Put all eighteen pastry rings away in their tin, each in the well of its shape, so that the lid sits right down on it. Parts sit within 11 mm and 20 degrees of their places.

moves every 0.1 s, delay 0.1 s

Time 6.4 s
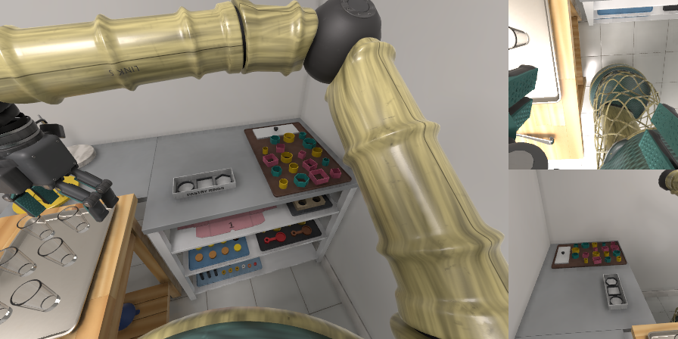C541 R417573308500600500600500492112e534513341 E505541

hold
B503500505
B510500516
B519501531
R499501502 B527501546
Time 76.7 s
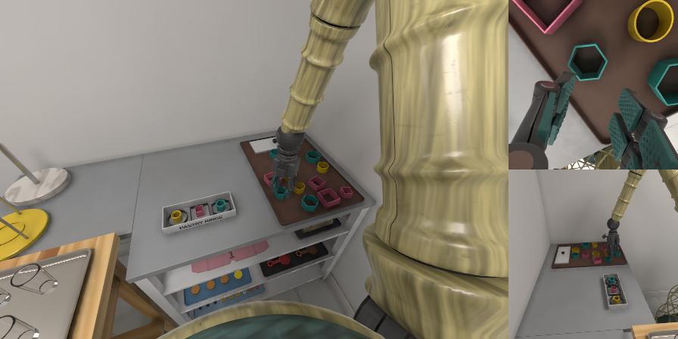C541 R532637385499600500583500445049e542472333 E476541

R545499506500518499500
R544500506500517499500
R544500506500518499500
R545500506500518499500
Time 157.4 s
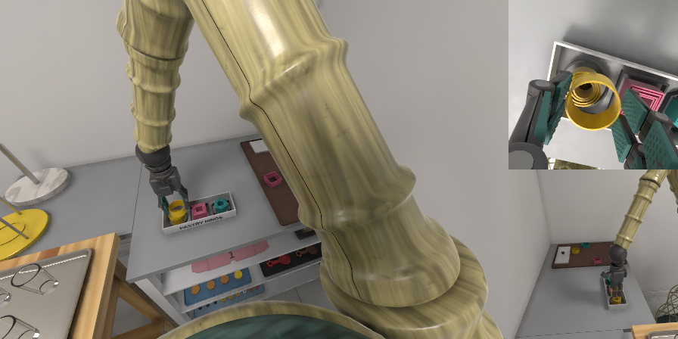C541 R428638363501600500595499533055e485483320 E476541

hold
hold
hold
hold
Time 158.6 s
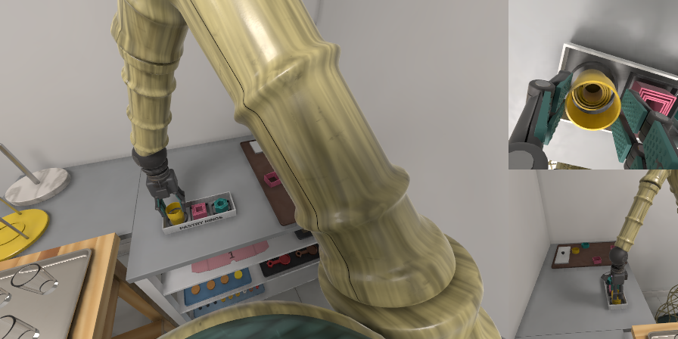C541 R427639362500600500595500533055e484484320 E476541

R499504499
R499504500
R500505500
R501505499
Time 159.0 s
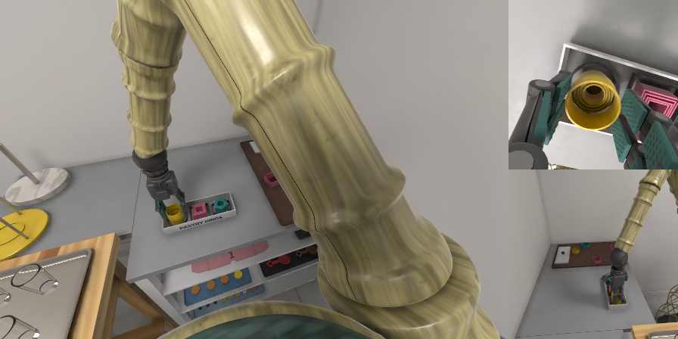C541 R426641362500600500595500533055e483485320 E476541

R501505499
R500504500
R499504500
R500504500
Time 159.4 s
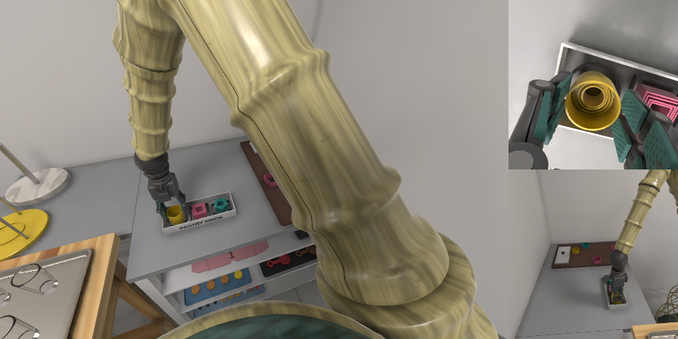C541 R426643361500600500595500533055e482486321 E476541

R500504500
R500504500
R500504500
R500505500
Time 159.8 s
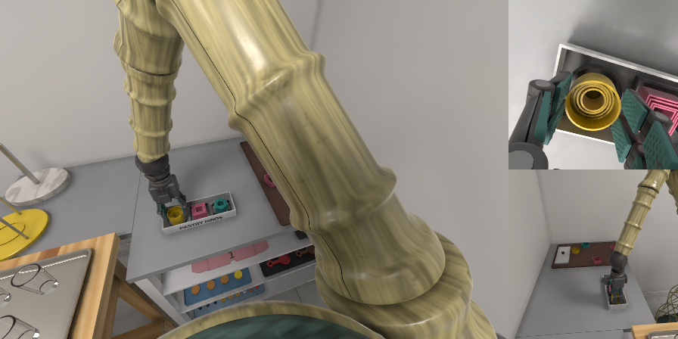C541 R426645362500600500595500533055e481487322 E476541

R500505500
R500505499
R500505499
R500504500500500500510
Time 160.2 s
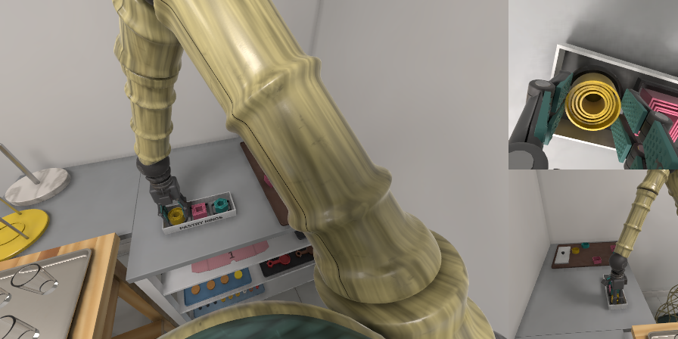C541 R426647361500600500595500533055e480489323 E476541

R500502500500500500505
hold
hold
hold
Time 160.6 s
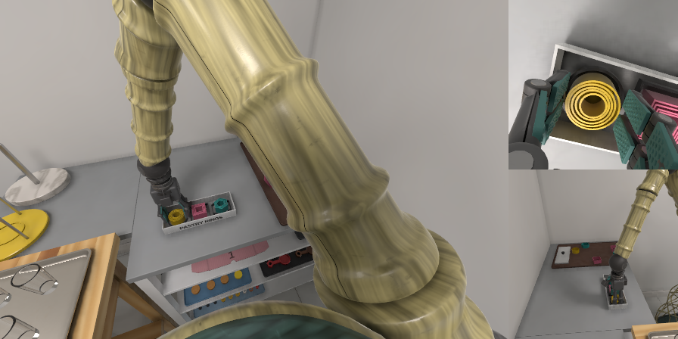C541 R426648361500600500595500533060e480489323 E476541

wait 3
R500493500
R502486500
R515484501
R531486503500500500509
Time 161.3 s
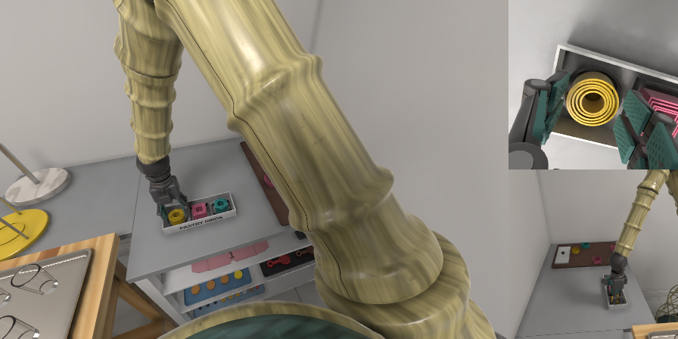C541 R427645362500600500595500533060e481487322 E476541

R543489506500499500500
R550493507
R553495507500498500500
R553495507
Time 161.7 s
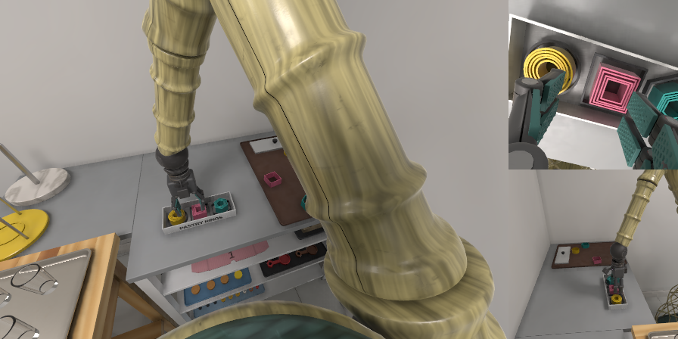C541 R444640364500600500594500533069e493480323 E476541

R553496507500499500500
R553498506499499500500
R553498507500498499500
R552498507500498499500e536493507
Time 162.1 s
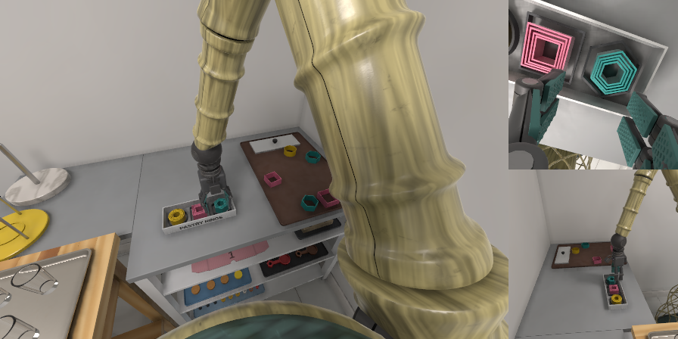C541 R468639367499600500593501536069e510475328 E476541

R552498506
R553498507500499499500
R553499507
R552499507500499500500
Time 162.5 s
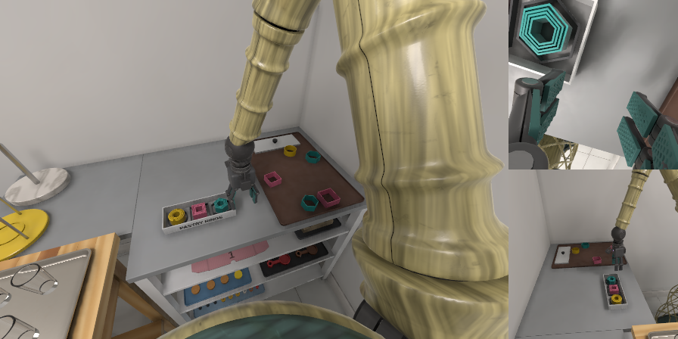C541 R492638371499600500593501538069e527472331 E476541

R552500507500498500500
R553500507
R553500507500499499500
R552500507500499499500
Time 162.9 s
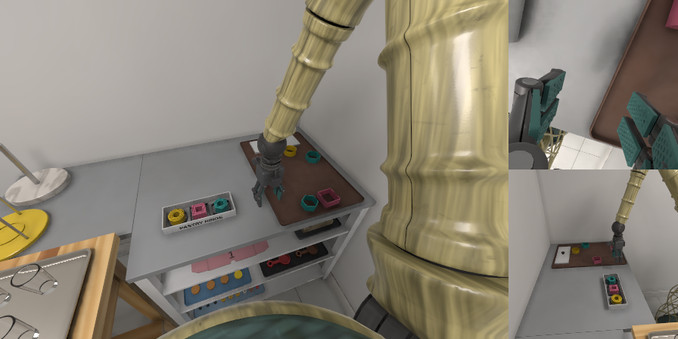C541 R515638374499600500592501540069e545471332 E476541

R552501507500498499500
R553501508
R551502508500499499500e538503498
R546502507500499499500e535504498
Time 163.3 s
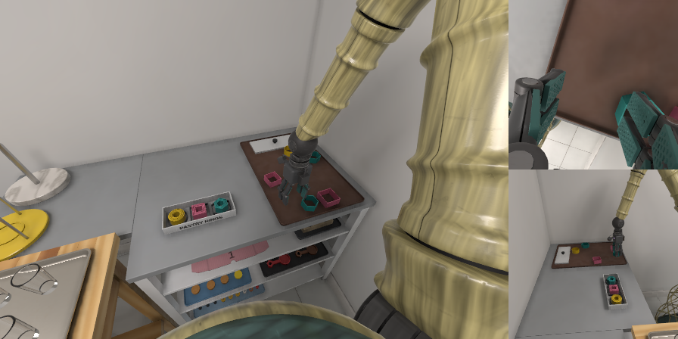C541 R542638378499600500591501542069e568472332 E476541

R534503506501499499500e522504499
R520503504
R509502502
hold
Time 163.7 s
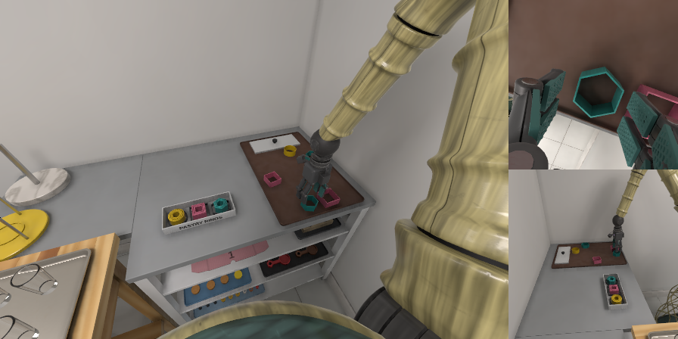C541 R554640380499600500590501543069e575474332 E476541

hold
hold
R499499500
hold
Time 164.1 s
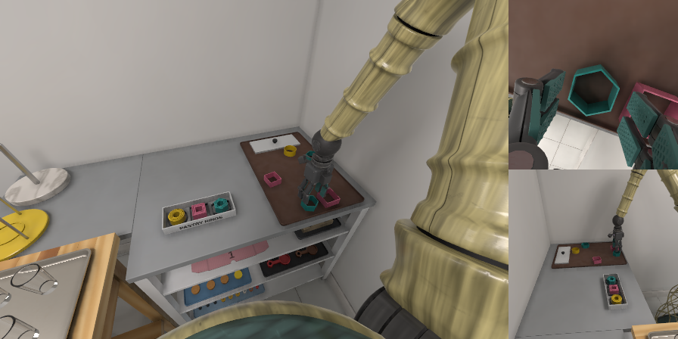C541 R555640380500600500590500543069e575474332 E476541

R498499500
hold
R499499500
hold
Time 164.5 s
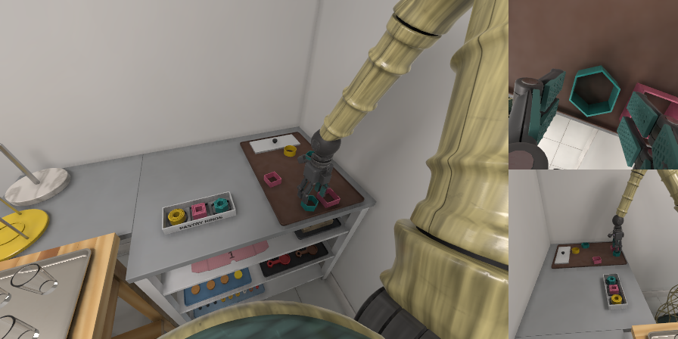C541 R555640380500600500590500543069e575474332 E476541

hold
R501504500
R501510501
R501514501
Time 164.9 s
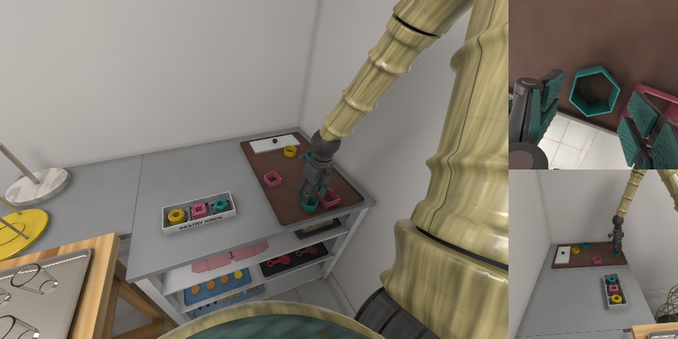C541 R555641380500600500590500543069e574475334 E476541

R500516500
R500512499500501500500
R500507500
R500503500
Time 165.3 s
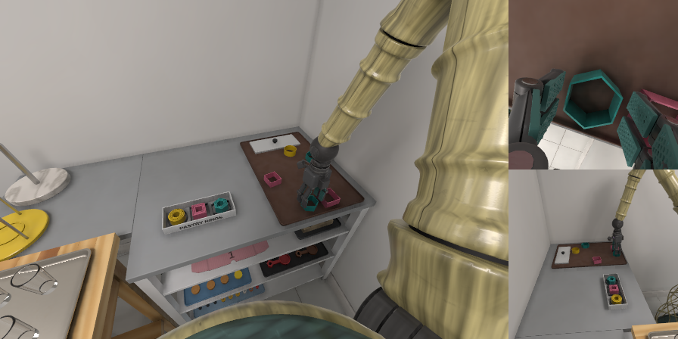C541 R555647380500600500591500542069e572478338 E476541

hold
hold
R499499499500500500483
hold
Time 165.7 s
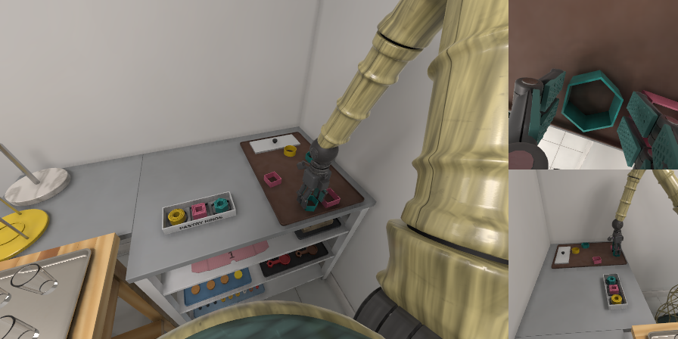C541 R555647380500600500591500542066e572478339 E476541

R500500500
hold
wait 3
R500492500
R499484500
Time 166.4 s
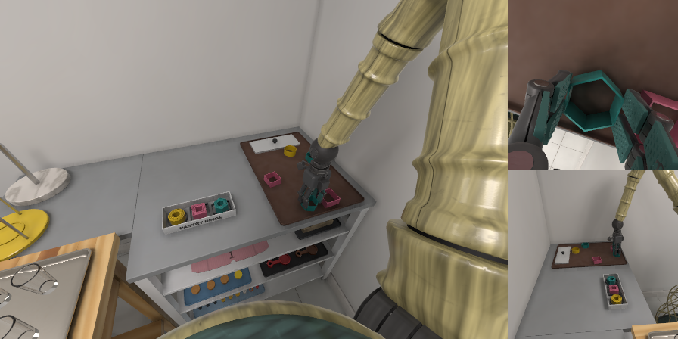C541 R555647380500600500591500542057e573478337 E476541

R495476499
R487473499
R471478498
R456486497500502500500
